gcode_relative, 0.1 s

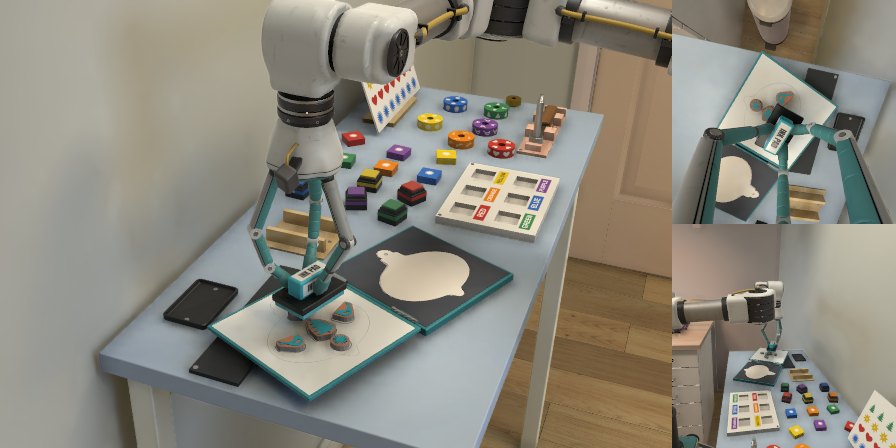R 554 141 84, 2 1 -100, 96 -29 2, 24, tips 0 -23 199, 14 7 198, -14 7 198. Base. Camera 169 902 648, 36 -79 -50, -91 -41 0

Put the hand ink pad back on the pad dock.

G91 G1 X23.9 Y0.8 Z-4.0 A-0.3 B-0.8 C2.9 S8.1
